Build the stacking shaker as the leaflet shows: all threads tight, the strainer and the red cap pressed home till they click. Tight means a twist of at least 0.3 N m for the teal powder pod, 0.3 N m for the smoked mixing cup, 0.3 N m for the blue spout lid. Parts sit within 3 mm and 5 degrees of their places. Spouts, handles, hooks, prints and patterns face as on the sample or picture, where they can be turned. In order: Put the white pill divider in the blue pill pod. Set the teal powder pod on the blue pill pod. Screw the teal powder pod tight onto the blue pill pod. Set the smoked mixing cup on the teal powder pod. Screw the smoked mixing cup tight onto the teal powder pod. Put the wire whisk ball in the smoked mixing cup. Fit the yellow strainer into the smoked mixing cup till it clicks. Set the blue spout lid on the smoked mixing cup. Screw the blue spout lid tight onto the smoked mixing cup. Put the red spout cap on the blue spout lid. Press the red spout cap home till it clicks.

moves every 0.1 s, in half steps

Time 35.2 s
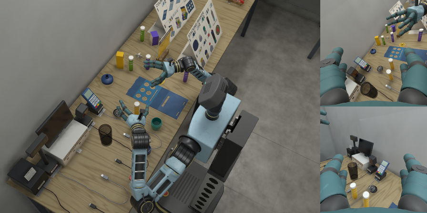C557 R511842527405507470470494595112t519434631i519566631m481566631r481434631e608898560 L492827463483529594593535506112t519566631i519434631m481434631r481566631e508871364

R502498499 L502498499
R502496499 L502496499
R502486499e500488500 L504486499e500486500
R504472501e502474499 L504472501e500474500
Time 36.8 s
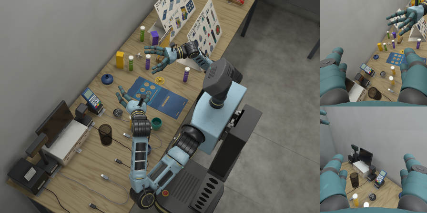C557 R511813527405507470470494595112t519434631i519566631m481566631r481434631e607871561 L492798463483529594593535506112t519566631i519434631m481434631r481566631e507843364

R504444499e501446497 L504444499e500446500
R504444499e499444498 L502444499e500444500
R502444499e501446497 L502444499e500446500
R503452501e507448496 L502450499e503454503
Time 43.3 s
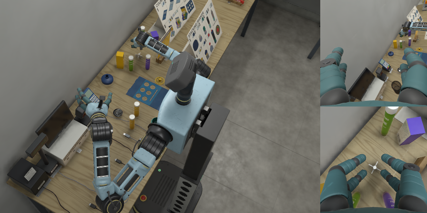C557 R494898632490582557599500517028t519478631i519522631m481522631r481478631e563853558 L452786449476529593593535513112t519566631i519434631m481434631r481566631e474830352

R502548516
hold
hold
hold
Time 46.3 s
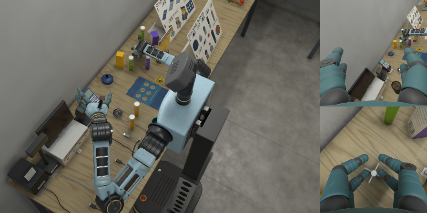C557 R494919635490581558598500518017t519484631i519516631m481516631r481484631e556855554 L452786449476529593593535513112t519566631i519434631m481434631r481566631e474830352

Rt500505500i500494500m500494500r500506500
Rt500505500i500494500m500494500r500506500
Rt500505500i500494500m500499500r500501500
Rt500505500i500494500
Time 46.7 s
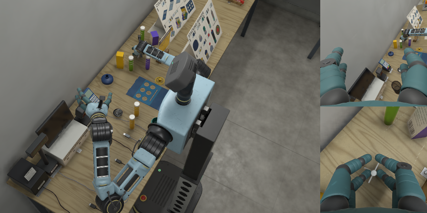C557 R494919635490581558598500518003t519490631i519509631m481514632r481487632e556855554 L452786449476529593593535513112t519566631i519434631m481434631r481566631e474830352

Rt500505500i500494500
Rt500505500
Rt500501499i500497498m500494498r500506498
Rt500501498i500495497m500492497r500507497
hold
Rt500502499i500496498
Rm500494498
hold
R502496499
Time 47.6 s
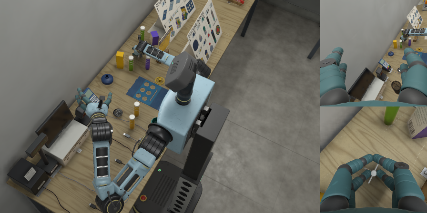C557 R494919635490581558598500518000t519492630i519505631m481513631r481488631e556855554 L452786449476529593593535513112t519566631i519434631m481434631r481566631e474830352

R502484499
R501468498
R498442492498490499500
R494418485492476494500e537486521
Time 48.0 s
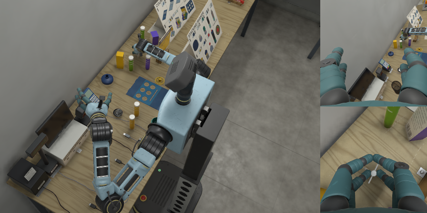C557 R494913635489581557598500520000t519492630i519505631m481513631r481488631e558855555 L451786449476529593593535513112t519566631i519434631m481434631r481566631e474830352

R486390471486450487500e546474533
R480372456480428480500e544460542
R478364442478410479500
R479364431476400480500
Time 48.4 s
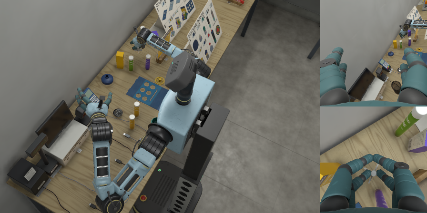C557 R491894628479588543584494554000t519492630i519505631m481513631r481488631e565850560 L452786449476529593593535513112t519566631i519434631m481434631r481566631e474830352

R490378418477394485500
R504394408480390489500
R519414393482388496500
R534430381485386504500
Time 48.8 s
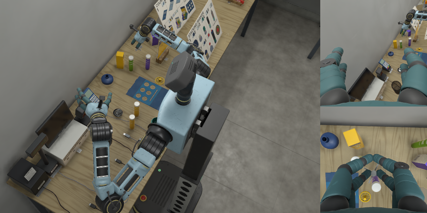C557 R491878612466593517539497592000t519492630i519505631m481513631r481488631e572844565 L451786449477529593593535513112t519566631i519434631m481434631r481566631e474830352

R546448372486384510500
R555462365487384514500
R554480363488388518500
R551498366487394520500
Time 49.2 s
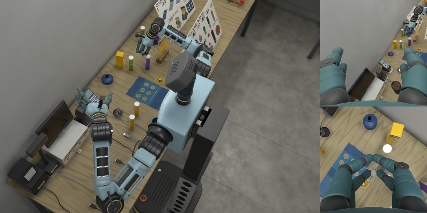C557 R498872591458590488478503597000t519492630i519505631m481513631r481488631e586842564 L452786449477529593593535513112t519566631i519434631m481434631r481566631e474830352

R539524378487404520500
R528548389489414520500
R514580407493432519500
R503598425495448518500
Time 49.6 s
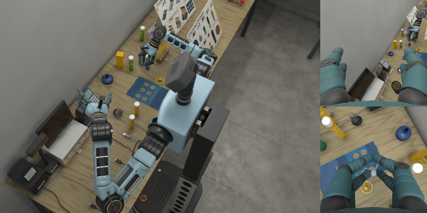C557 R502880573460585464437503577000t519492630i519505631m481513631r481488631e591846560 L452786449476529593593535513112t519566631i519434631m481434631r481566631e474829351

R496594447496466516500
R496572464497478511500
R499542480498488507500
hold
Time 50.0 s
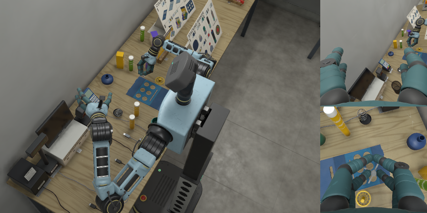C557 R501891568460581458427500569000t519492630i519505631m481513631r481488631e591851555 L452786449476529593593535513112t519566631i519434631m481434631r481566631e474829352

hold
R501500498
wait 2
B498502500
B491509500
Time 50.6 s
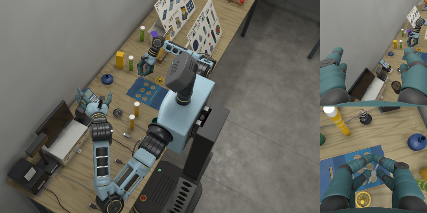C557 R501892567460581457427500568000t519492630i519505631m481513631r481488631e591851555 L452786449476529593593535513112t519566631i519434631m481434631r481566631e474830351

B480519500
B469529499
B461536499
B456542499
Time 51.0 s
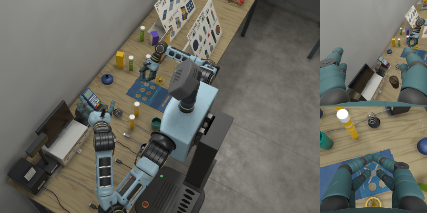C557 R506892553460581457427500569000t519492630i519505631m481513631r481488631e597851541 L456786436477529593593535512112t519566631i519434631m481434631r481566631e479830338

Rt500501499i500497498 B453545499
B453545499
B456541499
Rt500502500 B462536500
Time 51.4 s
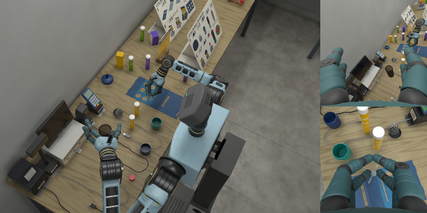C557 R515892528460581458427500569000t519492630i519505630m481513631r481488631e605851516 L465786410477529593593535512112t519566631i519434631m481434631r481566631e487829313

Ri500497499 B470529500
B479520500
B490510499
Rt500502499
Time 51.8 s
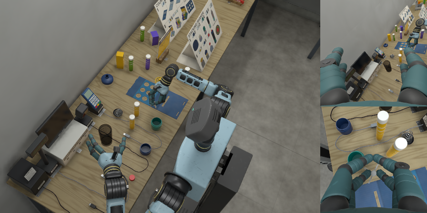C557 R519891515460581458428499569000t519492631i519506630m481513631r481488631e609851503 L469786396477528593593535512112t519566631i519434631m481434631r481566631e491829300

hold
hold
hold
hold
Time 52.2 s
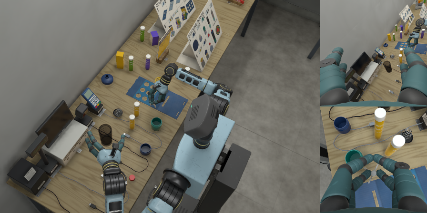C557 R519892517460581457428500569000t519493630i519506630m481513631r481488631e609851504 L468786400477529593593535512112t519566631i519434631m481434631r481566631e490829301

L506498490
R501498498
R500500500
R501496489
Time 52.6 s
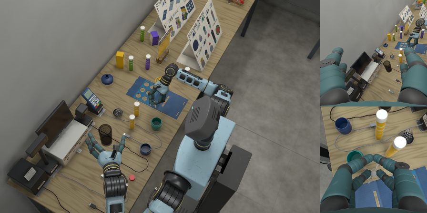C557 R519892516460581458428500569000t519493630i519506630m481513631r481488631e609851504 L468786398477529593593535512112t519566631i519434631m481434631r481566631e490829300

R505488472
R508482440
R512480409
R513490382
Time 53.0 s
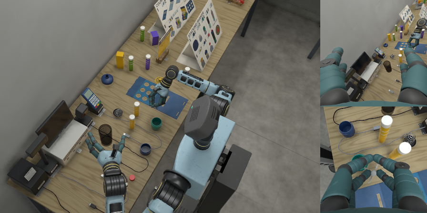C557 R520890509460581458428500569000t519493630i519506630m481513631r481488631e612851502 L468786399477529593593535512112t519566631i519434631m481434631r481566631e490829300

R515504365
R515520357
R515530357
R515542367
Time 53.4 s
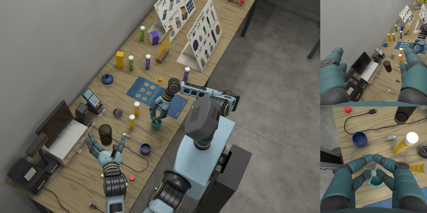C557 R522892487460582458428500569000t519493630i519506630m481513631r481488631e618854495 L468786398477529593593535512112t519566631i519434631m481434631r481566631e490829300

R514550384
R511548412
R508538440500498500500
R505522465
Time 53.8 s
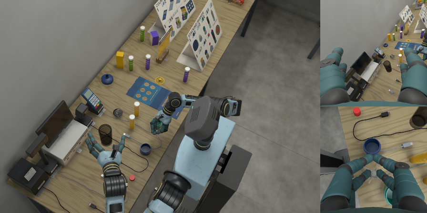C557 R523900471460581458428500569000t519493630i519506630m481513631r481488631e622856489 L468786398477529593593535512112t519566631i519434631m481434631r481566631e490829300

hold
hold
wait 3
R502500501
hold
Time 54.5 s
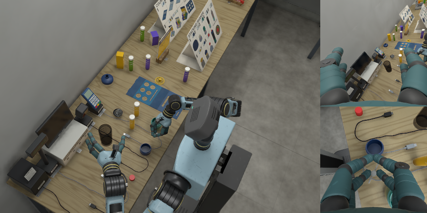C557 R523901469460582458427500568000t519493630i519506630m481513631r481488631e622857488 L468786398477529593593535512112t519566631i519434631m481434631r481566631e490829300

R503500503
R502500501
hold
hold
R493500489504500499500
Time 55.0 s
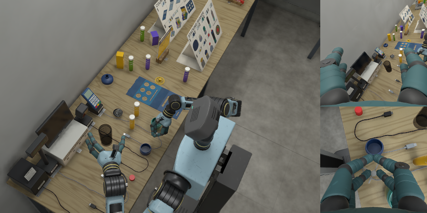C557 R523901470460582458427500568000t519493630i519506630m481513631r481488631e622857488 L468786398477529593593535512112t519566631i519434631m481434631r481566631e490829300

R481502476508500498500
R461504455515500494500
R446508438520500490500
R434508427526500489500
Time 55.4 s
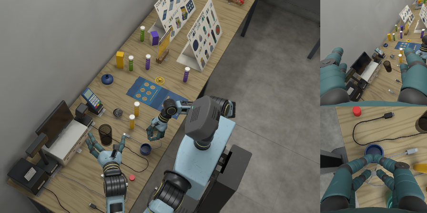C557 R517902463464586465427497568000t519493630i519506630m481513631r481488631e615861488 L468786398477529593593535512112t519566631i519434631m481434631r481566631e490829300

R432508425528500488500
R444514439523500492500
R461520455517500493500
R480528474
